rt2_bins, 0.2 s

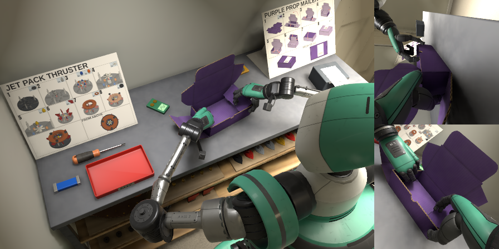R 516 -87 57, 16 8 -98, 85 49 18, 51, tips 15 15 124, 24 79 125, 7 82 125, -10 40 66, -22 39 60. L 548 105 21, 70 0 -72, -5 100 -4, 0, tips 14 -41 123, 23 -53 124, 6 -52 125, -10 -43 56, -22 -42 51. Base. Camera -149 503 1035, 55 -27 -79, -43 -90 1

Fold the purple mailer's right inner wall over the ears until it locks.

0 128 128 128 128 128 128 119 128 126 128 128 131 129 128 128 129 128 128 128 128 128 128 128 128 128 128 128 128 255 128 128 128 128 128 128 128 128 128 128 128 128 128 128 128 128 128 128
